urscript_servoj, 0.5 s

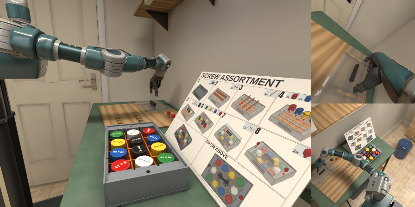R joints 77 13 -65 42 97 -77 -64, 683 -8 990, 0 0 -100, 8 100 0, 62, tips 15 -6 124, 15 99 125, 6 43 74, -10 40 66, -22 39 60. Torso joints 741. Base. Camera 284 -881 1162, 42 88 -25, 91 -42 3
servoj([1.3360, 0.2333, -1.1299, 0.7275, 1.6994, -1.3388, -1.1127])
rq_move(90)
set_thumb([0.015, -0.006, 0.124])
set_index([0.015, 0.099, 0.125])
set_middle([0.006, 0.043, 0.074])
set_ring([-0.010, 0.040, 0.066])
set_little([-0.022, 0.039, 0.060])
set_torso([0.741])
set_base([0.000, 0.000, 0.0000])

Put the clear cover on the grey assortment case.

servoj([1.3168, 0.1384, -1.1195, 0.5524, 1.6948, -1.3345, -1.2762])
set_index([0.015, 0.098, 0.125])
set_ring([-0.010, 0.041, 0.065])
set_little([-0.021, 0.039, 0.059])
set_base([0.000, 0.000, 0.0003])
